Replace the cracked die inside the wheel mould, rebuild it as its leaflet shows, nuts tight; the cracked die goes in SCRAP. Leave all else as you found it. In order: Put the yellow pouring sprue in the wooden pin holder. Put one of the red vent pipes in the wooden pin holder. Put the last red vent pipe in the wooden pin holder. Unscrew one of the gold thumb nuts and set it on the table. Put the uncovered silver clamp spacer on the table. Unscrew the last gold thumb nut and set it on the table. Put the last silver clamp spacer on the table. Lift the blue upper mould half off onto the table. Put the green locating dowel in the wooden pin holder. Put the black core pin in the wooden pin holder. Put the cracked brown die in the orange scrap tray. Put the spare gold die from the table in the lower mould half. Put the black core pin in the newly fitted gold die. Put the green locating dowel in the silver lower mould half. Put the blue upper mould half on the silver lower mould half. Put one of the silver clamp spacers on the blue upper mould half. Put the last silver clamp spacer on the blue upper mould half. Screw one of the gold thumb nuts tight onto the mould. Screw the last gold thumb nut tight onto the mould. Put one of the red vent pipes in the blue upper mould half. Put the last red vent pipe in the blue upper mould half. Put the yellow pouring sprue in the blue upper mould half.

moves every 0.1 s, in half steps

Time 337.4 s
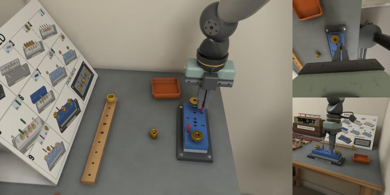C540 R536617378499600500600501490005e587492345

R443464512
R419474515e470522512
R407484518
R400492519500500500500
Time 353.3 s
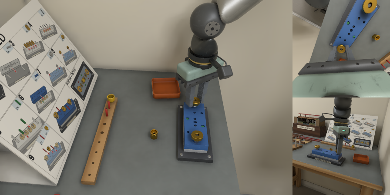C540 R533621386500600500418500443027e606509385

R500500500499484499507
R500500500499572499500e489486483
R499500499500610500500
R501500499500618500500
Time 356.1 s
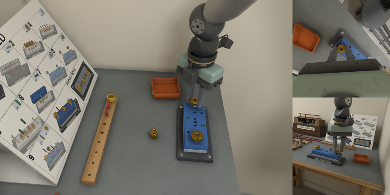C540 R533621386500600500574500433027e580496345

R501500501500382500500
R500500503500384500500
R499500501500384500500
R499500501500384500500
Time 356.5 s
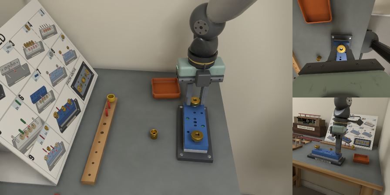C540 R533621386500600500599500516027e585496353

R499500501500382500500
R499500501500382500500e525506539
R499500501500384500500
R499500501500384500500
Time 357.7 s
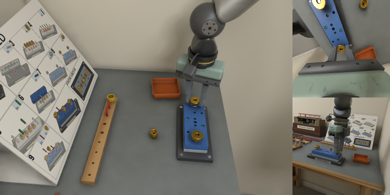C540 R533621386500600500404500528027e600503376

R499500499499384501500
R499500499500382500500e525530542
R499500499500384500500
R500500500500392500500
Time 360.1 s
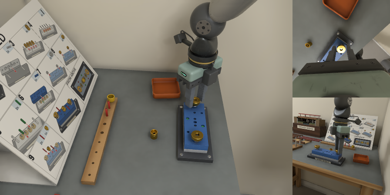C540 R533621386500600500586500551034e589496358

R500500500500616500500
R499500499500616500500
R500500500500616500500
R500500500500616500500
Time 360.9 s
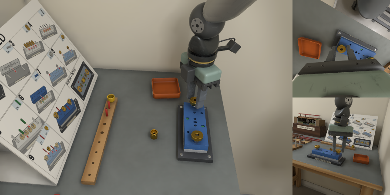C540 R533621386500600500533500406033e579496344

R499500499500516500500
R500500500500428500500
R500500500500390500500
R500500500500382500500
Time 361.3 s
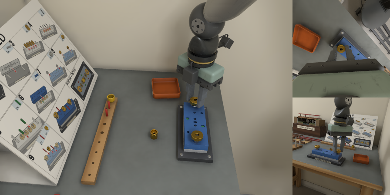C540 R533621386501600500574500433027e580496346

R500500500500382500500
R500500500499384501500
R499500501499382501500e525502539
R499500501500384500500
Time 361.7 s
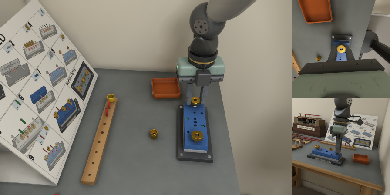C540 R533621386500600500599500517027e585496353

R499500501500384500500
R499500501500384500500
R499500501500384500500e526506536
R499500501500384500500
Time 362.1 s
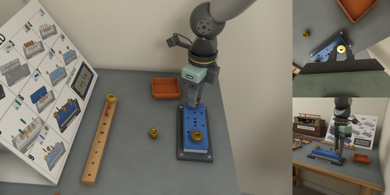C540 R533621386500600500549500587027e590497361

R499500501500382500500
R499500501500382500500
R499500501500384500500
R499500501500384500500e525514539
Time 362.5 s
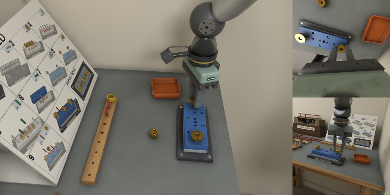C540 R533621386500600500462500593027e595499368

R499500501500382500500
R500500500500384500500
R500500500499384501500
R500500500499384501500
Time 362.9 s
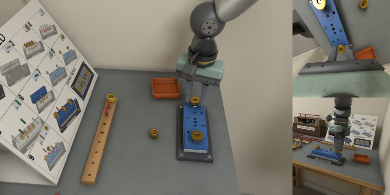C540 R533621386500600500404500528027e601503376

R500500500500384500500e525528542
R500500500500384500500
R500500500500382500500
R500500500500400500510
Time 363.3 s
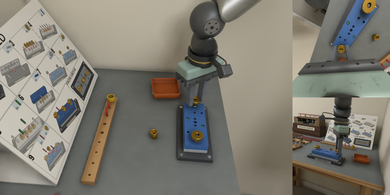C540 R533621386500600500417500444027e606509385

R500500500499484501508
R499502499500572500500
R500502497500610500500e478476468
R500500500500616500500
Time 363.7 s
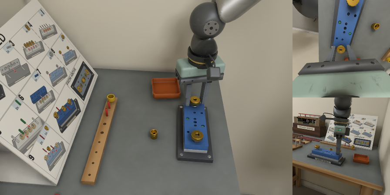C540 R533621386500600500400500491035e604507382

R501498501500616500500
R499498499500616500500
R500500500500616500500
R500500500500618500500
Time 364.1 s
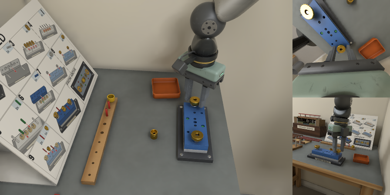C540 R533621386500600500431500572035e599501373

R500500500500618500500e479486468
R500500500500616500500
R501500501500616500500
R499500499500616500500
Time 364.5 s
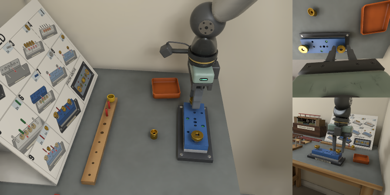C540 R533621386500600500513500599035e594498366

R500500500500616500500
R500500500500616500500
R500500500500616500500
R500500500500616500500e481496474
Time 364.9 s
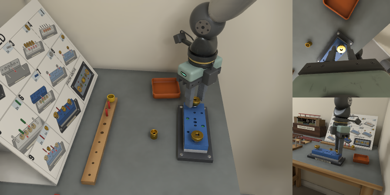C540 R533621386500600500586500552035e588496357

R500500500500616500500
R501500501500616500500
R500500500500616500500
R500500500500616500500
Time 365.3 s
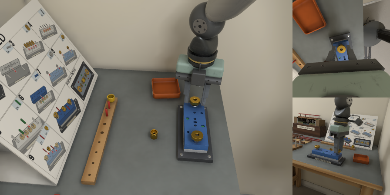C540 R533621386500600500594500465035e584496351

R500500500500616500500
R499500499500616500500
R500500500500616500500e483502472
R500500500500608500500
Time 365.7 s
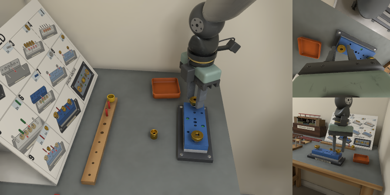C540 R533621386500600500542500409035e579496344

R500500500500568500500
hold
hold
hold
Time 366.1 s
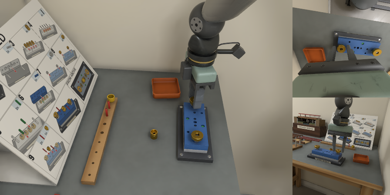C540 R533621386500600500513500401035e577497342

R500500500500450500466
R500500500500400500500
R501500501500384500500
R501500501500384500500
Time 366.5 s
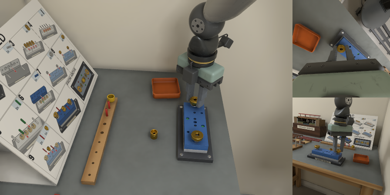C540 R533621385501600500574500433026e580496346

R501500501500384500500
R500500503500382500500e527498538
R500500503500382500500
R500500503500384500500
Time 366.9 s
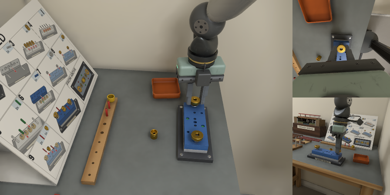C540 R533621385501600500599499517026e585496353

R499500501500384500500
R499500501500384500500
R499500501500384500500
R499500501500382500500e527508541
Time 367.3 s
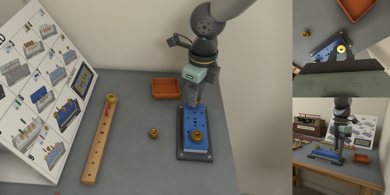C540 R533621386500600500549500587026e590497360

R499500501500382500500
R499500501500382500500
R497500500500384500500
R497500500500384500500
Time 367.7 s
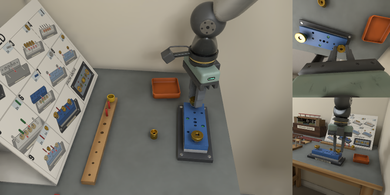C540 R533621386500600500462500593026e596499368

R497500500500384500500
R497500500500382500500
R499500499500382500500e527524543
R499500499500384500500
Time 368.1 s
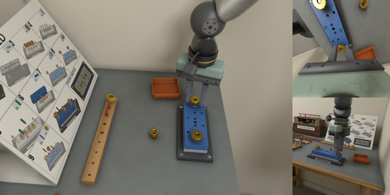C540 R533621386500600500404500528026e601503377

R499500499500384500500
R499500499500382500500
R499500499500382500500
R499500499500400500510
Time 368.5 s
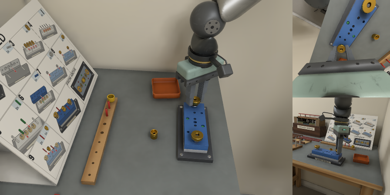C540 R533621386500600500417500444026e606508385

R501500499500482500508e507510510
R501500499500570500500
R499500499500608500500
R500500500500614500500
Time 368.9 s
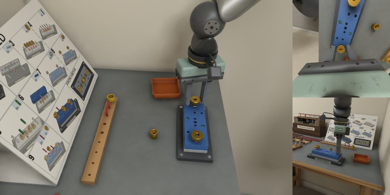C540 R533621386500600500401500489034e604507382

R501500501500614500500
R500500500500614500500
R499500499500614500500
R500500500500614500500e480484470
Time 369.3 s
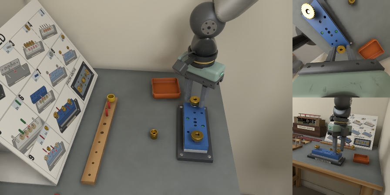C540 R533621386500600500428500570034e599501373

R501500501500612500500
R500500500499612501500
R499498499500614500500
R500500500500614500500
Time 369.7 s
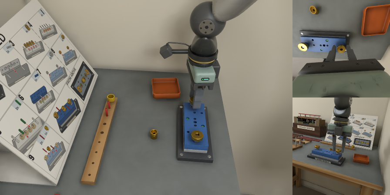C540 R533621386500600500507500600034e594498366

R500500500500614500500
R501500501500614500500
R500500500500614500500
R500500500500612500500e482496475
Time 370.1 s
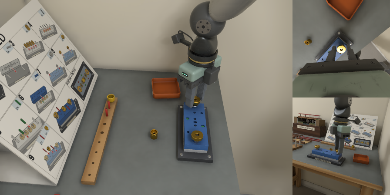C540 R533621386500600500581500558034e589496358

R500500500500612500500
R500500500500614500500
R499500499500614500500
R500500500500614500500
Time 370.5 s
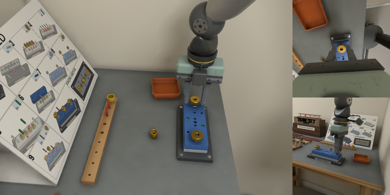C540 R533621386500600500597500475034e584496352

R501500501500614500500
R500500500500612500500
R500500500500612500500
R500500500500614500500e484504474
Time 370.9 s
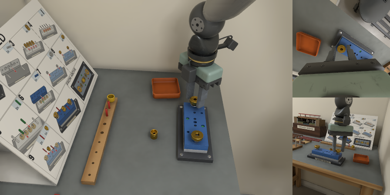C540 R533621386500600500543500410034e579496345

R500500500500614500500
R500500500500598500466
R499500499500516500500
R500500500501430501500
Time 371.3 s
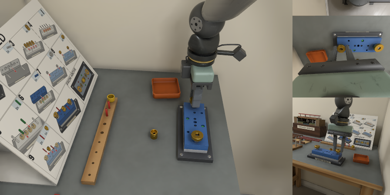C540 R533621386500600499508499400027e577497341

R500500500500392500500
R501500501500384500500
R501500501500384500500
R501500501500386500500e524496535
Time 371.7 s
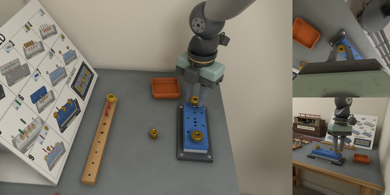C540 R533621386500600500575499434027e581496347

R501500501500386500500
R500498503500386500500
R500498503500388500500
R499498501500388500500
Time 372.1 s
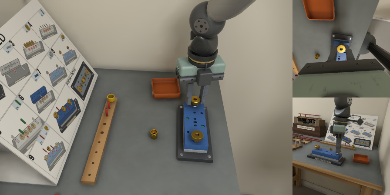C540 R533620385501600500597499525027e586496354

R499498501500386500500e526502536
R499498501500386500500
R499498501500386500500
R499498501500386500500
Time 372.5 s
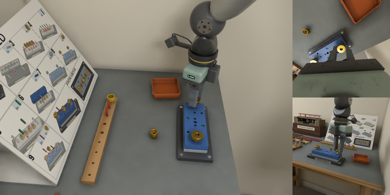C540 R533620386500600500552500585027e591497361

R499498501500386500500
R499498501500386500500
R497498500500386500500e527512538
R497498500500386500500
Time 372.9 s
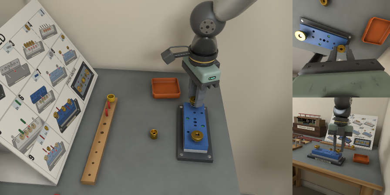C540 R533620386500600500458500591027e596499369

R497498500499386501500
R497498500499386501500
R499498499500386500500
R499498499500386500500
